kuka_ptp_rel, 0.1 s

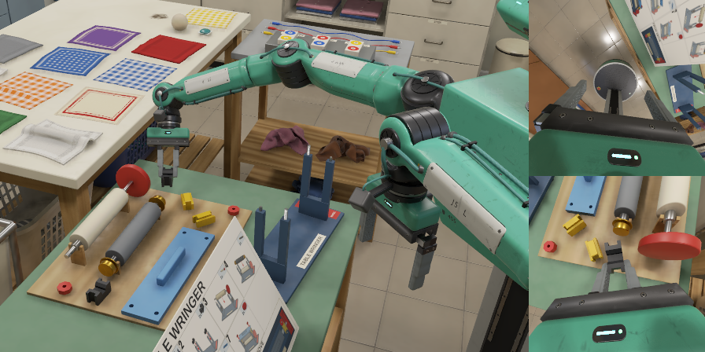R joints 63 78 -93 43 -34 79 -115, 473 -753 75, 26 55 -79, 90 -43 0, 27. L joints 109 29 -82 118 113 -96 92, 420 57 393, 0 0 -100, 0 -100 0, 110. Torso joints 634. Base. Camera 952 572 999, -42 -72 -55, -87 48 4

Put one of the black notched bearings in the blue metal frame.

R: PTP_REL {A1 0.90, A2 0.71, A3 0.46, A4 0.89, A5 -1.03, A6 0.49, A7 0.97}
R: GRIP(0.0)
